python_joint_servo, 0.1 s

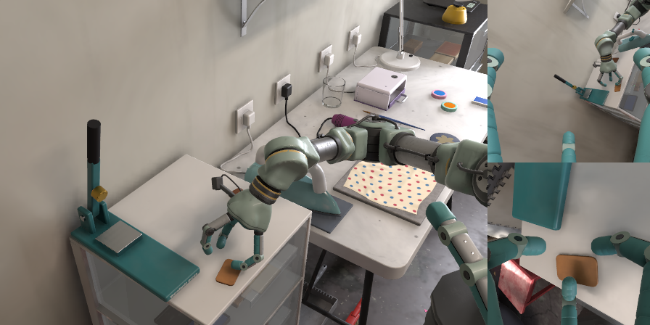R joints 24 67 -19 118 -139 81 -8, 507 -372 33, 58 21 -79, -74 -27 -61, 54, tips 0 -35 136, 30 17 136, -31 19 136. L joints 66 29 -4 128 -102 90 -130, 365 71 433, 12 -99 -7, -91 -8 -42, 142, tips 0 82 147, 71 -41 147, -71 -41 147. Torso joints 341. Camera 583 338 792, -14 -79 -59, -99 16 1
right.servo_j([0.412, 1.164, -0.329, 2.061, -2.430, 1.417, -0.139])
right.gripper.move(0.054)
right.move_thumb(0.000, -0.035, 0.136)
right.move_index(0.030, 0.017, 0.136)
right.move_middle(-0.031, 0.019, 0.136)
left.servo_j([1.160, 0.500, -0.070, 2.227, -1.774, 1.564, -2.266])
left.gripper.move(0.142)
left.move_thumb(0.000, 0.082, 0.147)
left.move_index(0.071, -0.041, 0.147)
left.move_middle(-0.071, -0.041, 0.147)
torso.move(0.341)

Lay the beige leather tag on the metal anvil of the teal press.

right.servo_j([0.469, 1.155, -0.367, 2.002, -2.274, 1.396, -0.370])
right.move_index(0.030, 0.018, 0.136)
right.move_middle(-0.031, 0.018, 0.136)
